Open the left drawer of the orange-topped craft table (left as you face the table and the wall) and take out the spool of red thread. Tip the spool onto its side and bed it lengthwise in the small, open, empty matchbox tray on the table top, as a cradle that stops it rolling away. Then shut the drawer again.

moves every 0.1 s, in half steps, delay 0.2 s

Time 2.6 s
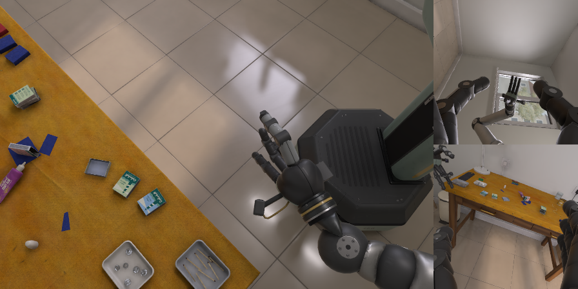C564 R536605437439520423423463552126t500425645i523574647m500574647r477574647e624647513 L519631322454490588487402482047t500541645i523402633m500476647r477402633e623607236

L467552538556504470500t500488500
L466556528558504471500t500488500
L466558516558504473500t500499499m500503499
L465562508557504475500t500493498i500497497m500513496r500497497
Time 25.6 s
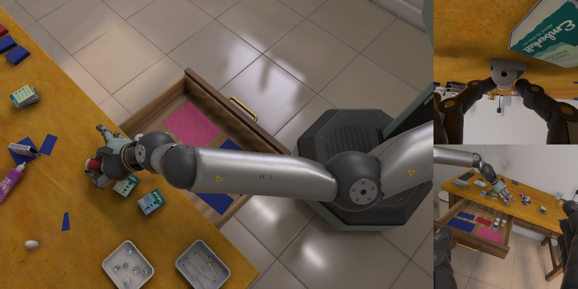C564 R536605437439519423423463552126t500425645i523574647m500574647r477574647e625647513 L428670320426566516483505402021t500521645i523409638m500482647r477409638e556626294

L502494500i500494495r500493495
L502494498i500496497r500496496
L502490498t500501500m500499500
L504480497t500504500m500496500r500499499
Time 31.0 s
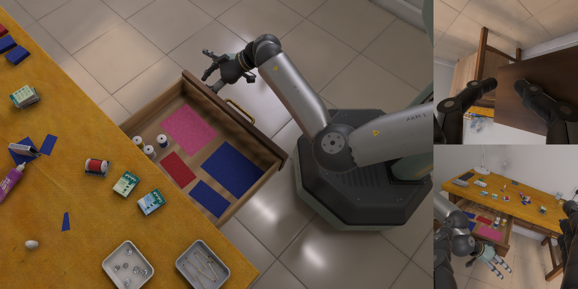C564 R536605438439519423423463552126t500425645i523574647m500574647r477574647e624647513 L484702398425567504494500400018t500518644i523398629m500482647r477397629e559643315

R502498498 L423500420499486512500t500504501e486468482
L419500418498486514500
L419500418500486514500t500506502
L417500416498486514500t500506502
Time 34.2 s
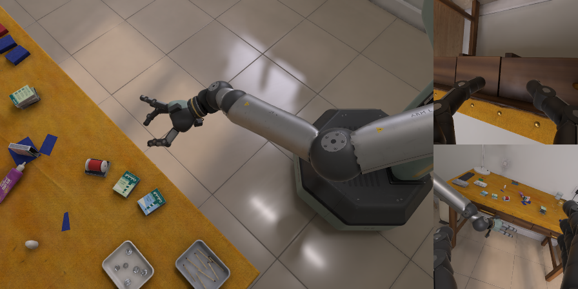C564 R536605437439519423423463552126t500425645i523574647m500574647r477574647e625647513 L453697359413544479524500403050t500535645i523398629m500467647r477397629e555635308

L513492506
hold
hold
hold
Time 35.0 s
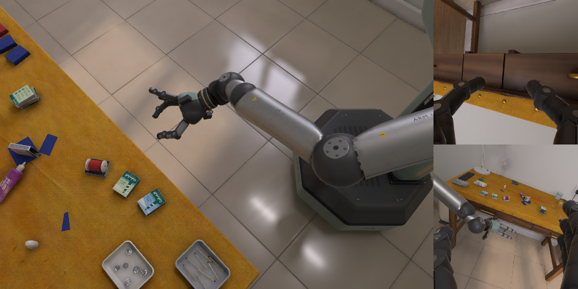C564 R536605437439519423423463552126t500425645i523574647m500574647r477574647e625647513 L456696361413544478524500403050t500535645i523398629m500467647r477397629e556635307

hold
hold
hold
hold
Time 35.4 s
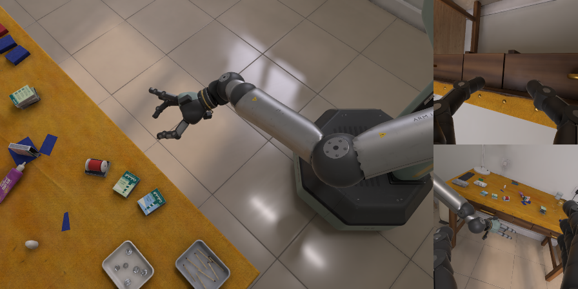C564 R536605437439519423423463552126t500425645i523574647m500574647r477574647e625647513 L456696361413544478524500403050t500535645i523398629m500467647r477397629e556635307

done
